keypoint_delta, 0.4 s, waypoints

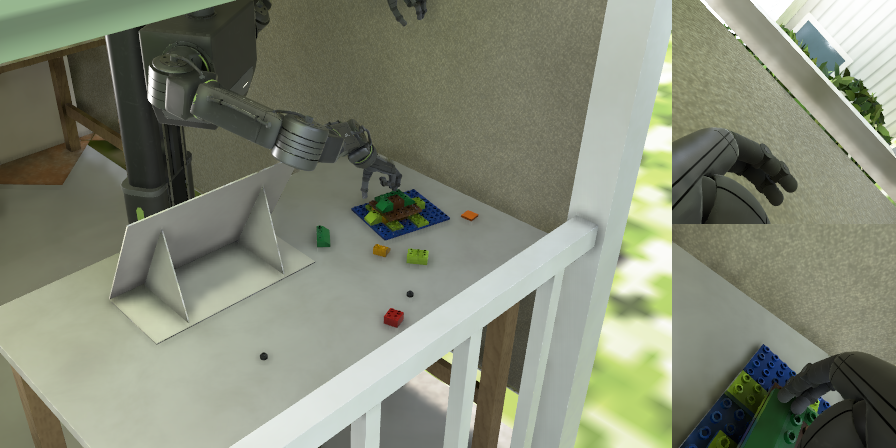R 105 1012 1709, 1 100 0, 87 -1 49, 68, tips 13 -1 104, 20 80 105, 5 79 105, -8 34 55, -18 33 50. L 189 662 1964, 43 87 -25, -74 50 44, 37, tips 12 -15 104, 20 -65 105, 5 -64 105, -8 -34 55, -18 -32 50. Base. Camera 1077, 0 55 84, 100 0 0

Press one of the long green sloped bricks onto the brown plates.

R500512500496500497504500502t500500500i500500500m501502501r500500500l500500500 L501500500496503502502499498t500501500i500500500m500500500r500500500l500500500 B500500500
